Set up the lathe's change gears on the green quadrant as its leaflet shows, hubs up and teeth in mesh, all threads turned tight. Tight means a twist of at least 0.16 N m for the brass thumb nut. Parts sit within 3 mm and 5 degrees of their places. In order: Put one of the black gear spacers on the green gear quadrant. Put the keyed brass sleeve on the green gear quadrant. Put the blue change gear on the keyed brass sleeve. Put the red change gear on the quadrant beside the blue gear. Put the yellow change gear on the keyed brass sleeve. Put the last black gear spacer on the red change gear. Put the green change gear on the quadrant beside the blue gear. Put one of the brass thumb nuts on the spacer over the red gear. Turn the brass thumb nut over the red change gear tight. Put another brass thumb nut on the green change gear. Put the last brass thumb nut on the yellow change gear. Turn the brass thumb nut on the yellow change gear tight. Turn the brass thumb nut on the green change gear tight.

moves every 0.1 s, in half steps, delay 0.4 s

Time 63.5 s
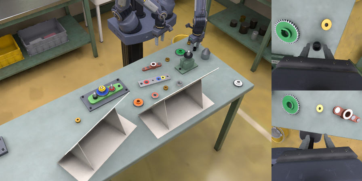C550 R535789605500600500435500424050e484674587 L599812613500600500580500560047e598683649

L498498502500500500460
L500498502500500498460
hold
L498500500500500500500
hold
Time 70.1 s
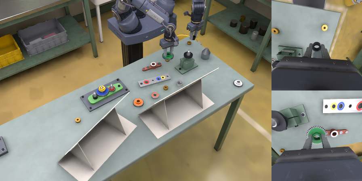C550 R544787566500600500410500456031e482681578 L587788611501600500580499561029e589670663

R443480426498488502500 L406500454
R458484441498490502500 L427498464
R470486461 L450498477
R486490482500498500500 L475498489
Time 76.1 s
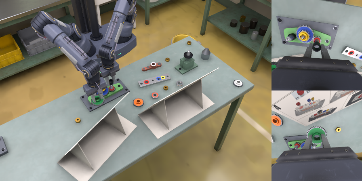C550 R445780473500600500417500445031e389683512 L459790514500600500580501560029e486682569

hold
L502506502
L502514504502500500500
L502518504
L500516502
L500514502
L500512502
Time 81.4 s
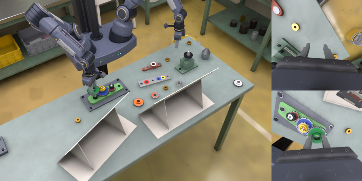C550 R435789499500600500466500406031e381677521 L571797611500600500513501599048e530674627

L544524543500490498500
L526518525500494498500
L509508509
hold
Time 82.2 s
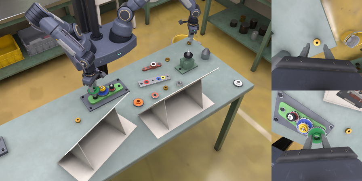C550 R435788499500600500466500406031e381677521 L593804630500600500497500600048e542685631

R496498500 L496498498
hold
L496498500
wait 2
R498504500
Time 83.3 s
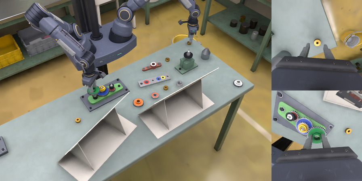C550 R434790498500600500466500406031e381678519 L592803630500600500497500600048e542685631

R498508502
R498510502
R498508502
R498508500
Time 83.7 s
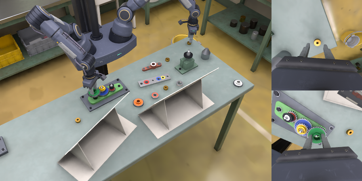C550 R435793498500600500466500406031e382679517 L592803630500600500497500600048e542685631

R498506500
R498504500
R498506500
R498508500
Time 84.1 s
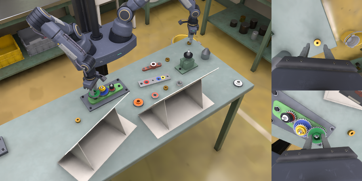C550 R435796498500600500466500406031e383681516 L592803630500600500497500600048e542685631

R498508500
R498506500
hold
hold
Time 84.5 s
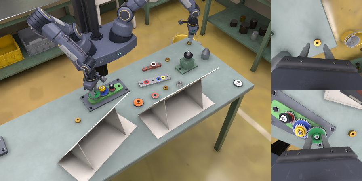C550 R435797498500600500466500406031e384682514 L592803630500600500497500600048e542685631

hold
R498500500500500500516 L496512504
L495526506
L496534504
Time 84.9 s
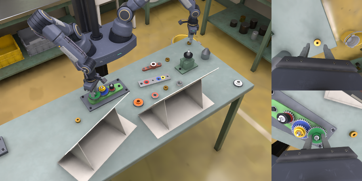C550 R435799498500600500466500406031e384682514 L592803630500600500497500600048e542685631

L498534502
L498526500
L498516500
hold
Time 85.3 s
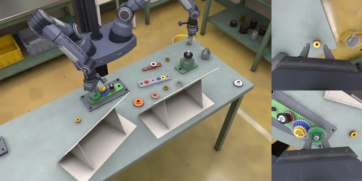C550 R435799498500600500466500406035e384682514 L592808630500600500497500600048e544687630

L498500502
L498498502500500500460
L498500502500500500460
L498498500500500500460
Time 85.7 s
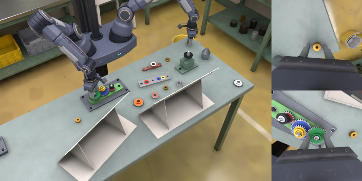C550 R435799498500600500466500406047e384682514 L592812630500600500497500600048e546690630

L498498500
hold
L498498502500500500463
hold
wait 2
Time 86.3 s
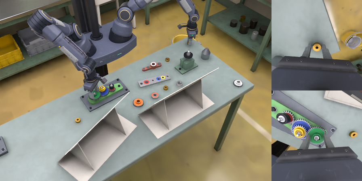C550 R435799498500600500466500406047e384682514 L592812630500600500497500600029e546690630

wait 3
R498482502 L498480500500498500500
R498464500 L492460495500494500500
R500446484500506500500 L476440481500488500500
R504442462500514500500 L456436463500482500500
R509452429500522500500e492506497 L432446441500476500500
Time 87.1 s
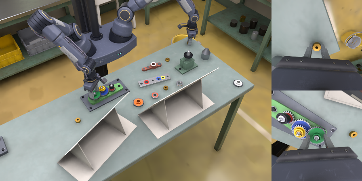C550 R435798498500600500466500406047e384682514 L592811630499600500497500600029e546689630

R514466401500526500500e503524474 L411460423500472500500
R516480385500528498500e514536457 L400476411500470500500
R516488385500528498500 L400484411500470500500
R515492397498526500500 L398488413500470502500
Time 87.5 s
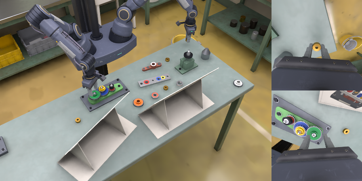C550 R436787490499600500458499409047e382679518 L584800623500600500484500599029e536679628

R513494413498524500500 L400488413500470502500
R511494433498518500500 L398490413500470500500
R507496452498512500500 L400490413500470500500
R502498476 L400488413498470500500e461486464
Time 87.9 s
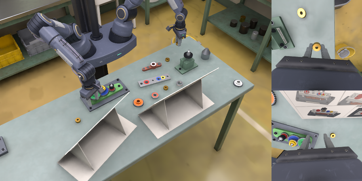C550 R439784467500600501441500419047e385687509 L563796605500600500464500593029e525671622

R499498494 L400488413498470500500e460488462
R500498500500500500500 L400488413498470502500e455492451
R500498502 L400488413500470502500e447494444
L400490413500470502500e443498444
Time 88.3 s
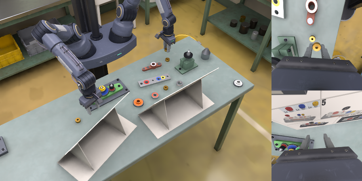C550 R441783456500600500433500425047e389691505 L542794586500600500445500583029e515667614

L400490413498470500500e439500444
L402488414498470500500e437502445
L402488414498472502500e433506447
L402490412500472502500e429512448
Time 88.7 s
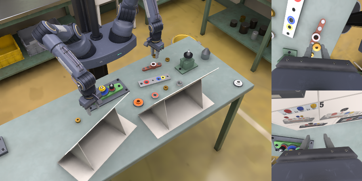C550 R441783456500600500433500425047e389691505 L521792568500600501428500569029e504665603

L400490411500470502500e426516452
L402488414498470500500e428518456
L402488416498470500500
L402488416498472502500
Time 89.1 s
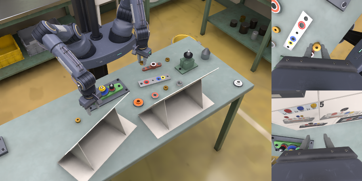C550 R441783456500600500433500425047e389691505 L500790550500600500415500553029e489666592

L404490416500472502500e412536461
L410492420500472500500e393546465
L419496429498476500500e390552471
L437500445498482502500e416548477
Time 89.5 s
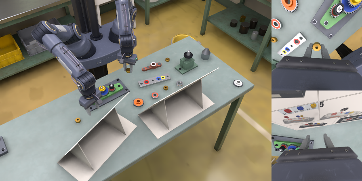C550 R441783456500600500433500425047e389691505 L479788532500600500406500533029e473670584

L452506459498486502500e438542480
L476514479498492500500
L495518493
L502514502
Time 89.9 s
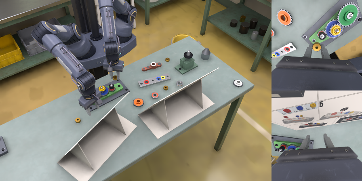C550 R441783456500600500433500425047e389691505 L462787516500600500401500516029e452680578

L502506502
hold
hold
hold
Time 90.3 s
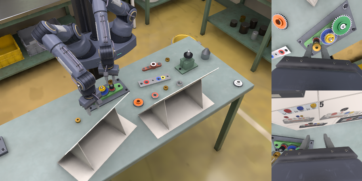C550 R441783456500600500433500425047e389691505 L459790513500600500401500513029e448684576

L502498504
hold
R502496504
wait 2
R502498502
hold
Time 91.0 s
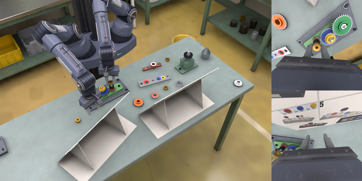C550 R441783456500600500433500425047e389691505 L459791513500600499401500513029e448684576

hold
L502502504
L502506504
L502508504
L500508504
L500508504
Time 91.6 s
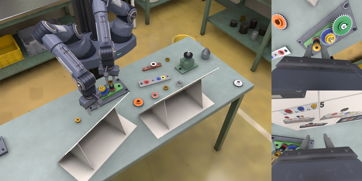C550 R441783456500600500433500425047e389691505 L459791513500600499401500513029e448684575

L502508502
L502506502
L500506502
hold
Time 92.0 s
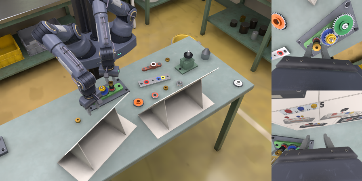C550 R441783456500600500433500425047e389691505 L459793514500600499401500513029e447685575

hold
hold
L500500502500528500500
L500502502500560500500
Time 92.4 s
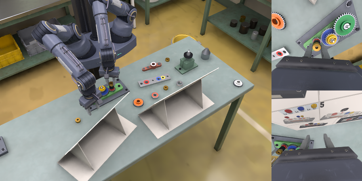C550 R441783456500600500433500425047e389691505 L459794514500600500401500513029e447686574

L500502502500590500500
L500502502500608500500
L500502502500616500500
L500502502500618500500
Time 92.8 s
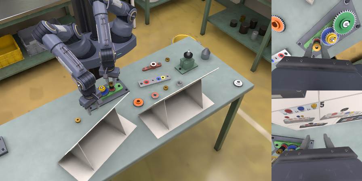C550 R441783456500600500433500425047e389691505 L459794514500600500405500532029e450685573

L500502502500620500500
L500502502500620500500
L500502502500620500500
L500502502500618502500
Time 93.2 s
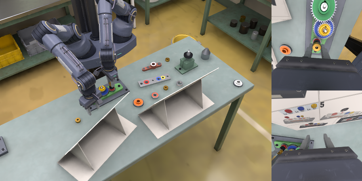C550 R441783456500600500433500425047e389691505 L459794514500600500457500590029e459683572

L500502502500620502500
L500502502500620500500
L500502502500618500500
L500502502500618500500
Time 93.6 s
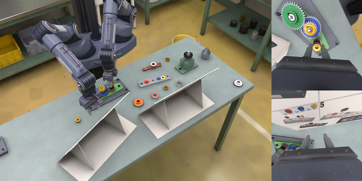C550 R441783456500600500433500425047e389691505 L459795514500600500539500592029e469682570

L500502502500622500500
L500502502500620500500
L500502502500618500500
L500502502500620500500
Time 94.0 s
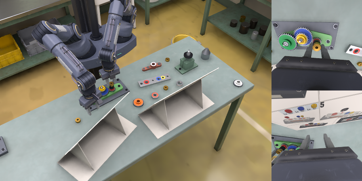C550 R441783456500600500433500425047e389691505 L459795514500600500595500531029e479682568

L500502502500618500500
L500502502500618500500
L500502502500618500500
L500502502500618500500
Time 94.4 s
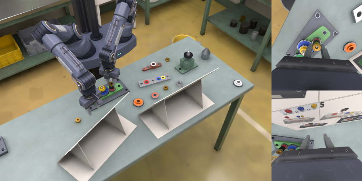C550 R441783456500600500433500425047e389691505 L459795514500600500585500448029e489685566

L498502502500620500500
L498502502500620500500
L498502502500618502500
L498502502500618502500
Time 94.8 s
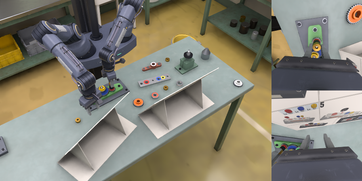C550 R441783456500600500433500425047e389691505 L459795514501600500517500402029e497689564

L498502502500620500500
L498502502500618500500
L498502502500620500500
L498502502500618500500
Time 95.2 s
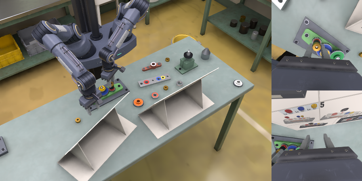C550 R441783456500600500433500425047e389691505 L459795514500600500437500423029e504694562

L500502502500604500500
L500502502500586500516
L500502502500554500500
hold
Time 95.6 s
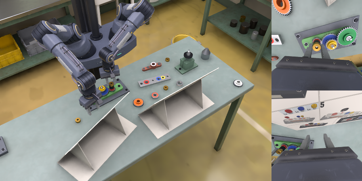C550 R441783456500600500433500425047e389691505 L459795514500600500400500496029e510699561

L500502502500504500500
hold
hold
hold
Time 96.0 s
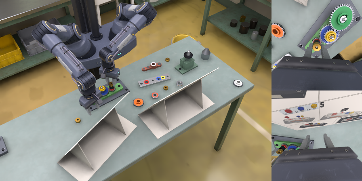C550 R441783456500600500433500425047e389691505 L459795514500600500407500536034e512702560

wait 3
L502498504
hold
L502500504
hold
hold
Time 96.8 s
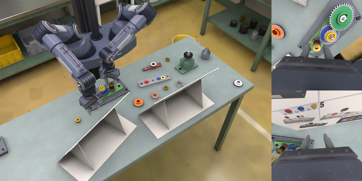C550 R441783456500600500433500425047e389691505 L459795514500600500407500536045e512702560

L500496502500472500500
L500496504500440500500e494492501
L502496504500412500500
L502498504500394500500
L500498502500386500500
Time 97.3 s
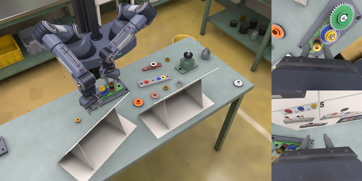C550 R441783456500600500433500425047e389691505 L459795514500600500404500529045e512701560

L500498502500382500500
L502498502500382500500
L502498502500382500500
L500498502500384500500
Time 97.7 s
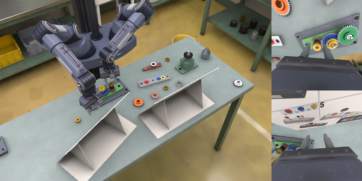C550 R441783456500600500433500425047e389691505 L459795514500600500409500459045e508697561

L500498502500382500500
L500498504500384500500
L500498504500384500500
L502498502500382498500
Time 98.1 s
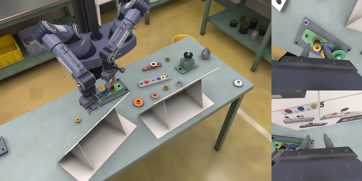C550 R441783456500600500433500425047e389691505 L459795514500600500472500404045e501692563

L502500502500384498500
L500498502500384500500
L500498504500382500500
L502498502500384500500
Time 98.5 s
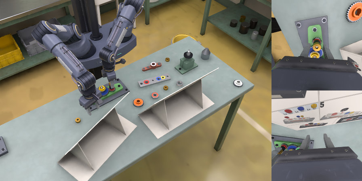C550 R441783456500600500433500425047e389691505 L459795514500600500554500416045e493687565

L502498502500382500500
L500498502500382500500
L500498502500382500500
L500500502500384500500
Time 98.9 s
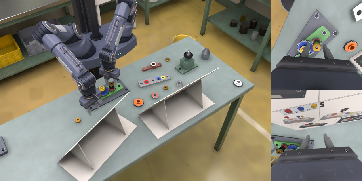C550 R441783456500600500433500425047e389691505 L459795514500600500599500484045e484684567

L502500504500384498500
L502498504500384498500
L500498504498382500500
L500498502498386500500
